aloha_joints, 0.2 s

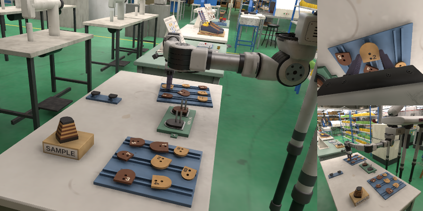R joints -19 90 91 92 90 89 -86, 726 -255 46, -1 -1 -100, 21 -98 1, 52. Torso joints 615. Base. Camera 345 1025 494, 29 -87 -39, -93 -35 8
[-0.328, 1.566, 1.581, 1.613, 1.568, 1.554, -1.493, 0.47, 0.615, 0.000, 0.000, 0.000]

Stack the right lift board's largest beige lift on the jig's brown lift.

[-0.404, 1.605, 1.541, 1.706, 1.525, 1.588, -1.498, 0.39, 0.615, 0.000, 0.000, 0.000]
